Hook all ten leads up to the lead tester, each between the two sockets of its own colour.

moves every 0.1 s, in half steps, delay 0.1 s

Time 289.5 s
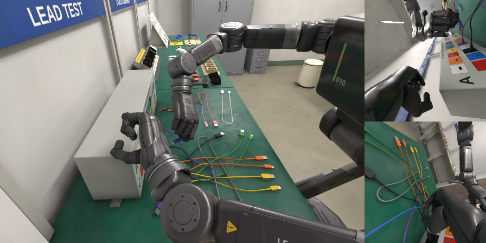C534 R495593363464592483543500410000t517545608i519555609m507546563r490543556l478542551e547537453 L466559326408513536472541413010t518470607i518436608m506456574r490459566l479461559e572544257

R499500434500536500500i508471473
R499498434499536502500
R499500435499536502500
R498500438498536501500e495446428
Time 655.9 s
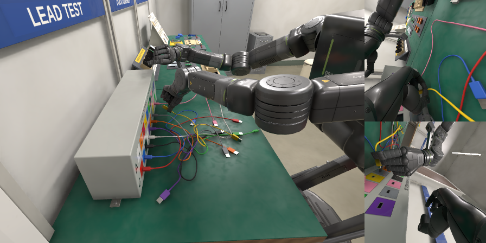C534 R464558438411506455541468415010t517529607i518565608m506544574r490541566l478539559e571575486 L483600419453588499504501400000t517460608i519448609m507455562r489457555l478458550e547545331

hold
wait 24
L501500498499504498500t502484489i503515489
L501502496499508496500t502488492i503512492
L501504496498510494500t501490494i502510494
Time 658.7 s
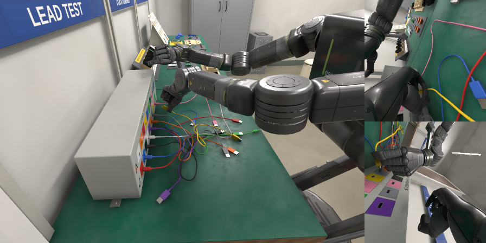C534 R464558438411506455541468415010t517529607i518565608m506544574r490541566l478539559e571575486 L483601419453588499503500400000t517460608i519448609m507455562r489457555l478458550e547546332

L501504496500510494500t501492495i501508495
L501506496500510494500t501493495i501507495
L500506494500510494500t500494496i500506496m500500501r500500501l500500501
L500506494498512494500m500500502
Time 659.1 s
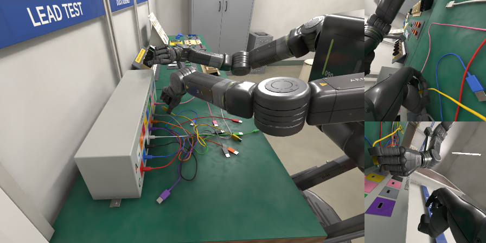C534 R464558438411506455541468415010t517529607i518565608m506544574r490541566l478539559e571575486 L482602418457590502496500400000t518460608i520448609m507455562r489457555l478458550e548548333

L501504496500512494500t501495497i501505497m500501503r500501502l501501502
L501506496500510494500m500501503r500501503l501501502
L500506494500510494500m500501503l501501502
L500504494498510494500m500500503l501501502
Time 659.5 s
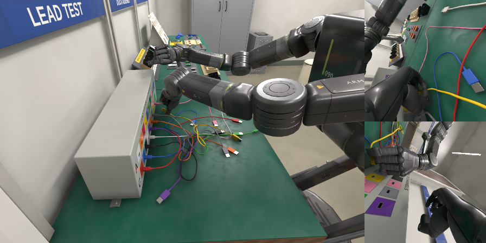C534 R464558438411506455541468415010t517529607i518565608m506544574r490541566l478539559e571575486 L482604418461592505489500401000t517461608i519448609m507456565r490458558l478459552e549550336

L503504495498510494500r500500501
L503506495499508496500
L503508497501508496500
L502508499
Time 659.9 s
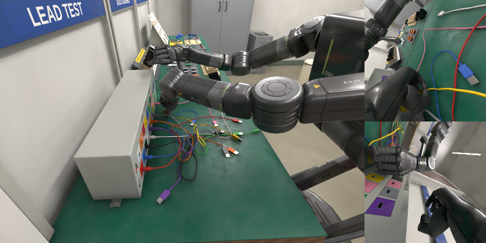C534 R464558438411506455541468415010t517529607i518565608m506544574r490541566l478539559e571575486 L482606417465594506482500402000t517461608i519448609m507456568r490458560l479460554e549551340

L502506501
L506504505
L504502507
L505502509r500501501
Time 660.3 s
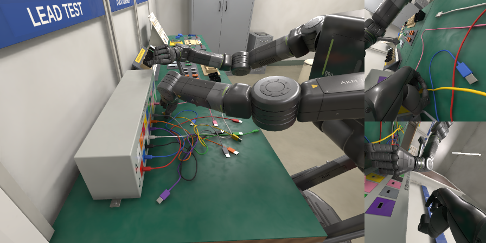C534 R464558438411506455541468415010t517529607i518565608m506544574r490541566l478539559e571575486 L482608418467594507480500402000t517461608i519448609m507456568r490458560l479460554e550552343

L505502509
hold
hold
hold
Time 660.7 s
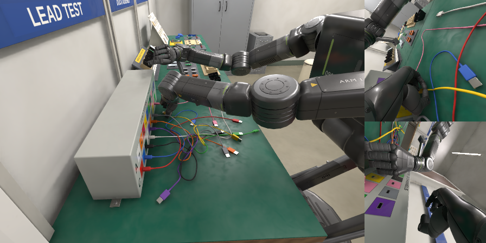C534 R465558438411506455541468415010t517529607i518565608m506544574r490541566l478539559e571575486 L483608420467594507480500402000t517461608i519448608m507456568r490459561l479460554e551552345

hold
Lt500498498i500500498m500500502r500500501l500500501
Lt500506499i499491499m500501504r500500502l500500503
Lt500511500i498486499m500501504r500499504l500500503
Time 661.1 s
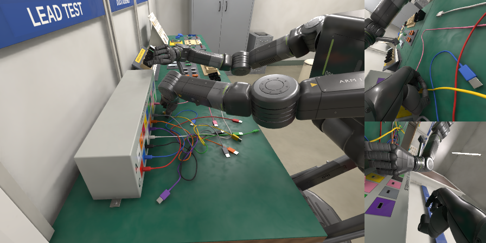C534 R464558438411506455541468415010t517529607i518565608m506544574r490541566l478539559e571575486 L483608420467594507480500402000t517461607i519448608m507456569r490459561l478460555e551552345

Lt500512500i498486500m500501504l500500503
Lt501510501i499489501m500500502r500500502
Lt501507500m499499502
Lt501505500i500496501r500501501l501500501
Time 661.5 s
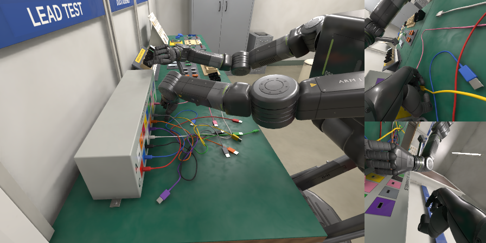C534 R464558438411506455541468415010t517529607i518565608m506544574r490541566l478539559e571575486 L483608420467594507480500402013t517473606i517432607m507457573r490459565l478460559e551552345

Lt500501499i500498500r500501501l501501501
Lt500492498i501505498m500500499r500501499l501500499
Lt501484495i502513495m501500497r500500497l500500497
Lt502478492i503520491l501500497
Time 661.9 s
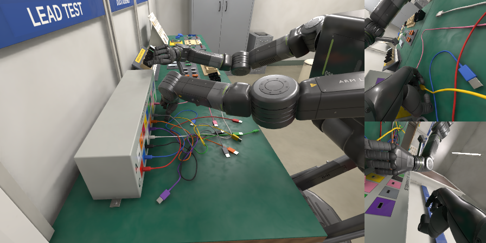C534 R464558438411506455541468415010t517529607i518565608m506544574r490541566l478539559e571575486 L483608420467594507480500402015t518474606i518432607m506456574r490460565l479461559e551552345

Lm500500497r500500497l501500498
Lt499512505i498490506m500500502r500500502l500500502
Lr500500502
Lt498517505
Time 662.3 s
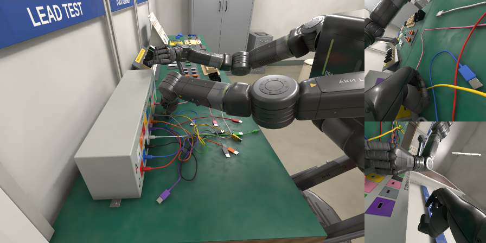C534 R464558438411506455541468415010t517529607i518565608m506544574r490541566l478539559e571575486 L483608420467594507480500402000t518463603i519441605m507457572r490460563l479461557e551552345

Lt499512503m500500502r500500502l500500502
Lt499509503i500499500
Lt500507503
hold
hold
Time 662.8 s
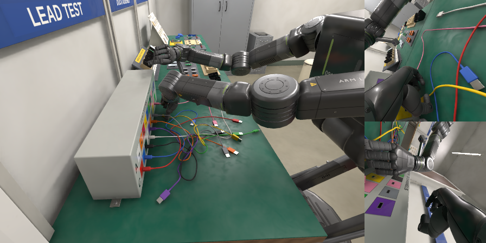C534 R465558438411506455541468415010t517529607i518565608m506544574r490541566l478539559e571575486 L483608420467594507480500402015t517475606i517434608m507457575r490460566l478461560e551552346

L502492493i500502500
L502482491t500499501i500505500
L503476491501502504500t500497500
L508472491502506508500t500494499
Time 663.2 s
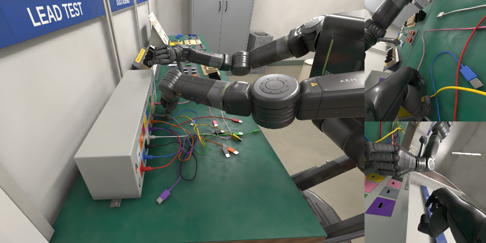C534 R464558438411506455541468415010t517529607i518565608m506544574r490541566l478539559e571575486 L483606419467594507480500402014t517476608i518437608m507457575r490460566l478461560e550551344

L510474486503508510500t501495499
L510474484503508511500t501496500
L510476484503506510500t500497500e495492462
L509480487502506508500t500500499i501503499m500500499l500500499e495490470
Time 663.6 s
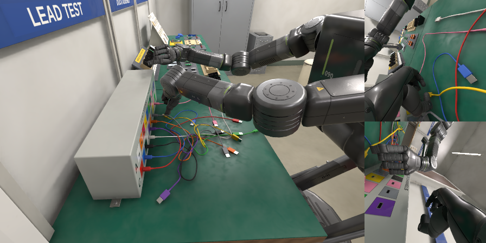C534 R464558438411506455541468415010t517529607i518565608m506544574r490541566l478539559e571575486 L484601417460591510475500403007t518470607i518438608m507457575r490460566l478461560e549551336

L506486492502504506500t500496497i501507497m500500497r500500498l501500498e497494484
L505494496t500500499i500501499m499500500r500501500l501500500
Lt500499501i499497501r500500501
Lm500500502r500500501l500500501
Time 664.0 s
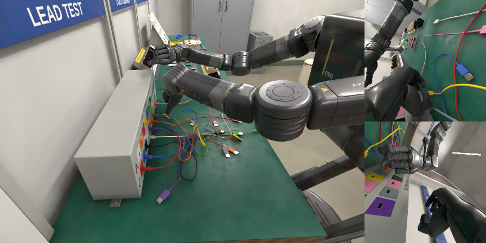C534 R464558438411506455541468415010t517529607i518565608m506544574r490541566l478539559e571575486 L484599416458590512473500404004t517468605i518442606m506457573r490460565l479461559e548549332

hold
hold
hold
hold
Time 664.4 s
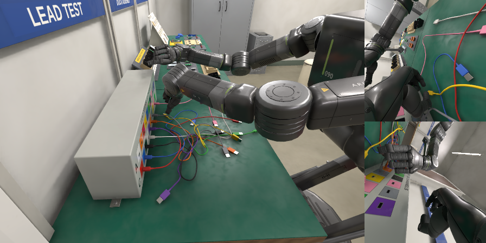C534 R464558438411506455541468415010t517529607i518565608m506544574r490541566l478539559e571575486 L484599416458590512473500404005t517468607i518438608m506457575r490460566l479461560e548549332

hold
hold
hold
hold
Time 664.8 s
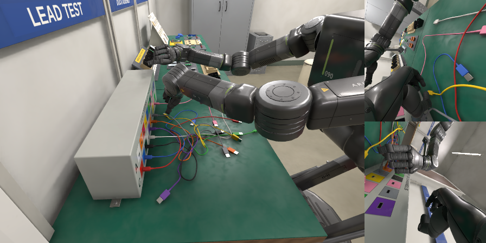C534 R464558438411506455541468415010t517529607i518565608m506544574r490541566l478539559e571575486 L484599416458590512473500404005t517468607i518438608m506457575r490460566l479461560e548549332

hold
hold
hold
hold
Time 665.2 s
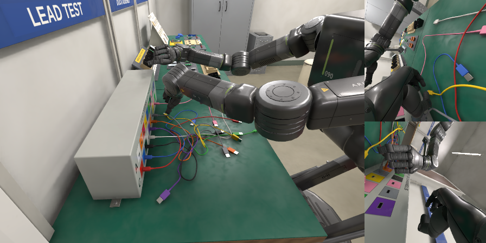C534 R464558438411506455541468415010t517529607i518565608m506544574r490541566l478539559e571575486 L484599416458590512473500404005t517468607i518438608m506457575r490460566l479461560e548549332

L501500498501504502500
L501502496501508502500
L501504496501510504500
L499502496503510503500e500502508
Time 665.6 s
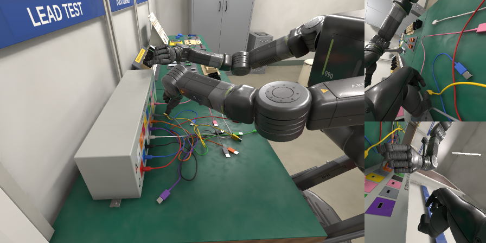C534 R464558438411506455541468415010t517529607i518565608m506544574r490541566l478539559e571575486 L484600416458590514470500405005t517468607i518438608m506457575r490460566l479461560e548550332

L499502496503510503500
L499502496503512503500
L501502498501512504500
L501502496501510504500e500500508
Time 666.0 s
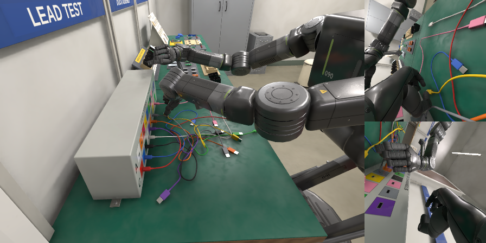C534 R464558438411506455541468415010t517529607i518565608m506544574r490541566l478539559e571575486 L484601416457588519462501407005t518468607i518438608m506457575r490460566l479461560e549551333

L501504496501510504500
L498504494501510504500t500501500
L501504496503510503500
L501504496503512503500
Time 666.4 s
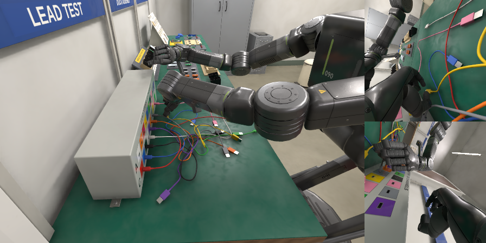C534 R465558438411506455541468415010t517529607i518565608m506544574r490541566l478539559e571575486 L483602416456587522456501410005t518468606i518438608m506457575r490460566l479461560e549551334

L499504496501512504500
L499502496501512504500
L499502496501510504500
L499502496503510503500t498501500
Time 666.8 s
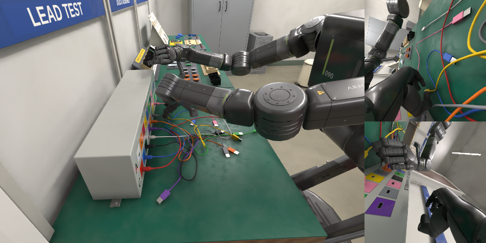C534 R465558438411506455541468415010t517529607i518565608m506544574r490541566l478539559e571575486 L483603415456586527449501414005t519468606i518438608m506457575r490460566l479461560e549552336

L499504496503512503500t497501500e501494518
L499504496501512504500
L499506496501508504500
L499512496501506502500
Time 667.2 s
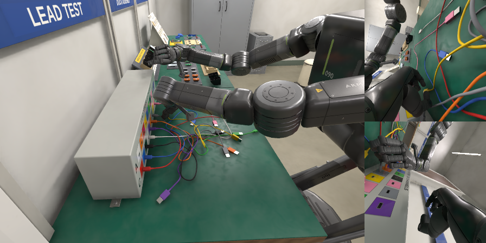C534 R465558438411506455541468415010t517529607i518565608m506544574r490541566l478539559e571575486 L483604415456584531443500418005t518467606i518438608m506457575r490460566l479461560e549552338

L499516496t497502501
L499518498
L499514498
hold
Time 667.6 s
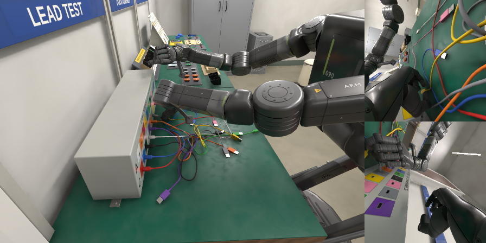C534 R465557438411506455541468415010t517529607i518565608m506544574r490541566l478539559e571575486 L482607415456584532442500419005t516468606i518438608m506457575r490460566l479461560e550553340

hold
L501502496t500502501
hold
hold
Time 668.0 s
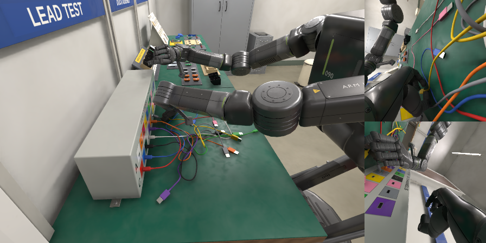C534 R464558438411506455541468415010t517529607i518565608m506544574r490541566l478539559e571575486 L482608416456584532442500419004t518467606i518439608m506457575r490460566l479461560e550554340

hold
Lt498503501
hold
Li500499500
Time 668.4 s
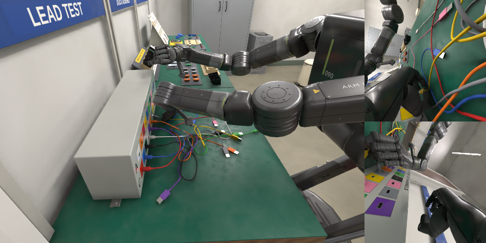C534 R465558438411506455541468415010t517529607i518565608m506544574r490541566l478539559e571575486 L482608416456584532442500419004t518467606i518439608m506457575r490460566l479461560e550554340

Lt498504501
hold
Li500499501
Lt499503500i500500501
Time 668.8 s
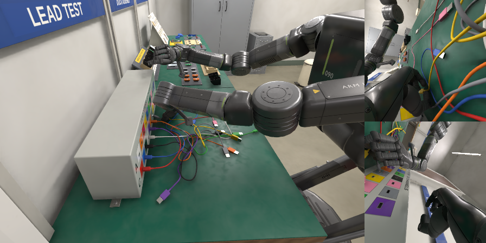C534 R465558438411506455541468415010t517529607i518565608m506544574r490541566l478539559e571575486 L482608416456584532442501419005t518468606i518438607m506457575r490460566l479461560e550554340

Lt499498499i500503499m500500498r500500498l500500499
Lt500495498i501506497m500500497r500500497l500500497
Lt499494498i501507497m500500497r500500497l501500497
L501496498t500495498i501506498m500500497r500500497
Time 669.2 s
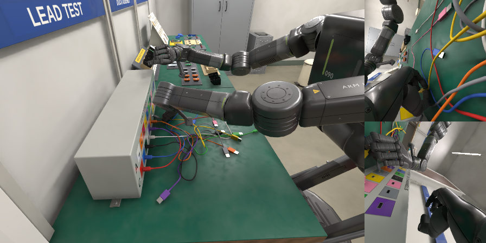C534 R464558438411506455541468415010t517529607i518565608m506544574r490541566l478539559e571575486 L482608415456584532442500419000t519464604i519442606m506457572r490460564l479461558e550554340

Lt499496499m500500497r500500497l501499498
Lt499502503i500500503m500500503r500500503l500500503
Lt499500503i500501503
Lt499499502i500502502
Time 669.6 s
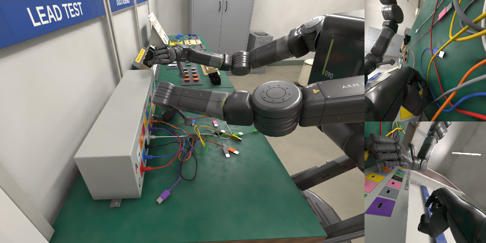C534 R464558438411506455541468415010t517529607i518565608m506544574r490541566l478539559e571575486 L482608415456584532442500419000t519461605i519445607m507457572r490460564l479461558e550554340

Lt499497501i500504501
Lt499496501i500504500
Li501504499
Lt499498500i500501500
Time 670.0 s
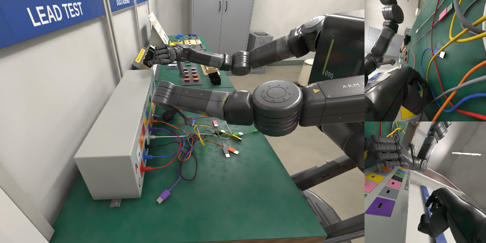C534 R465558438411506455541468415010t517529607i518565608m506544574r490541566l478539559e571575486 L482607415456584532442500419000t518459607i519447609m507457574r490460566l479461560e550553340

Lt500497498i501504498l500500499
Lt500494496i501507496m500500497r500500497l500500497
Lt500492495i502509494
Lm500500497r500500497l501500497
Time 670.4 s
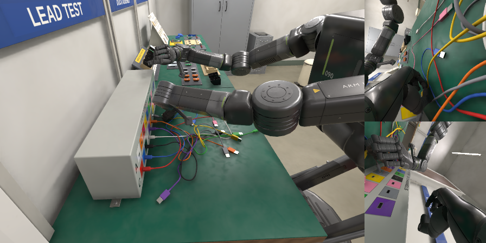C534 R464558438411506455541468415010t517529607i518565608m506544574r490541566l478539559e571575486 L482607415456584532442500419000t519459607i519447609m507457572r490460564l479461558e550553340

Lt500492495m500500497r500500497l501499498
L502500499m500500497l501499498
L500500500m500500497r500500497l500500498
L499500502m500500497l500500498
Lm500500497r500499497l500500498
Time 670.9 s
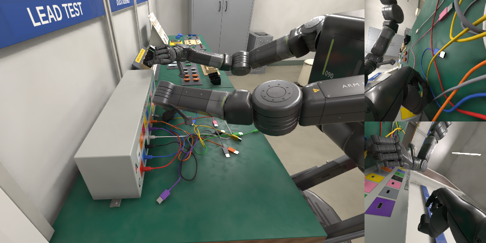C534 R465558438411506455541468415010t517529607i518565608m506544574r490541566l478539559e571575486 L482607415456584532442500419000t519459607i519448608m507457568r490460561l479460555e550553341

L499500502m500500497l500499498
L499500502
Lm500499498r499499499l500499499
L501500502l500499499
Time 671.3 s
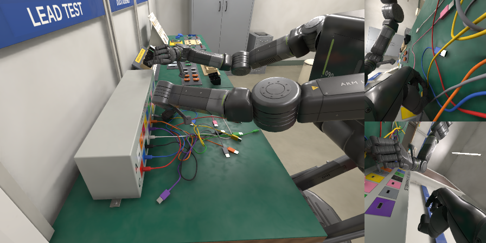C534 R465558438411506455541468415010t517529607i518565608m506544574r490541566l478539559e571575486 L481607416456584532442500419000t519459607i519448608m507457564r490459558l479459552e551553344

Lm500499499r500499499
Lr500499499
hold
L502494499r500499499
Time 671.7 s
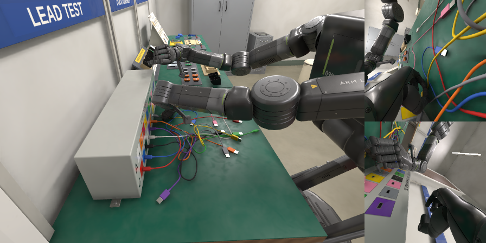C534 R465558438411506455541468415010t517529607i518565608m506544574r490541566l478539559e571575486 L481607416456584532442500419000t519459607i519448608m507455563r490458556l478458551e551552345

L502488499
L502482499
L501476498
L501472496
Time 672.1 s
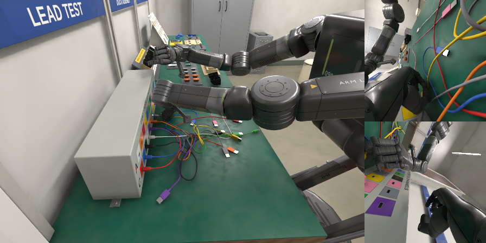C534 R464558438411506455541468415010t517529607i518565608m506544574r490541566l478539559e571575486 L481606417456584532442500419000t519459607i519447609m507455563r490457556l478458551e550552344

L500470494
L500478494
hold
hold
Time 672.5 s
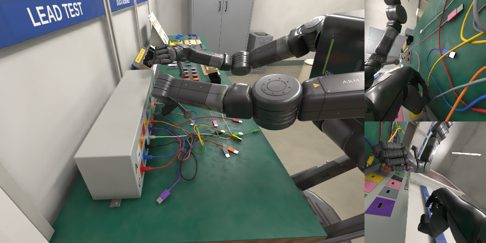C534 R465557438411506455541468415010t517529607i518565608m506544574r490541566l478539559e571575486 L482602417456584532441500419000t519459607i519447609m507455563r490457556l478458551e550551342

hold
hold
hold
hold
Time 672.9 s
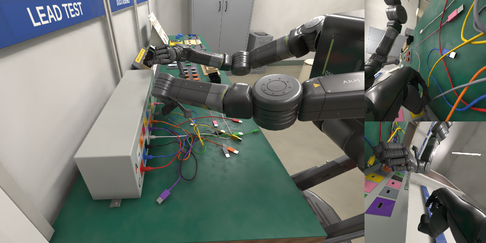C534 R465558438411506455541468415010t517529607i518565608m506544574r490541566l478539559e571575486 L482602417456584532442500419000t519459607i519447609m507455563r490457556l478458551e550551342

L500490494t502485490i504516489m500500501r500500501l500500501
L500484492t504476480i506524479
L500480492t505471474i508528473
L500482492500498500500t505472474l501500500
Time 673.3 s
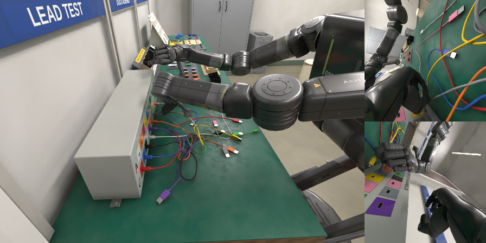C534 R464558438411506455541468415010t517529607i518565608m506544574r490541566l478539559e571575486 L481601417456584532442500419000t518457606i519448608m507455564r490457557l478458552e549550341

L501484496500496500500i508528472m500500499r499499499
L501488498499496498500t506473474l500500499
L503490497499496498500
L504490499499494498500
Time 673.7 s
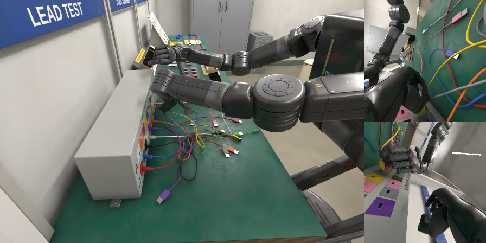C534 R464558438411506455541468415010t517529607i518565608m506544574r490541566l478539559e571575486 L481599416456584530443500418000t518456606i519447609m507455563r490457556l478458552e549549339

L504490499499494498500
L504490499499494498500t505475478i507527476m500499499r500500499
L504490499t504479482i506524480m500499498r500499498l500499498e498488499
L506492498499494498500t503482486i505521484m500499498
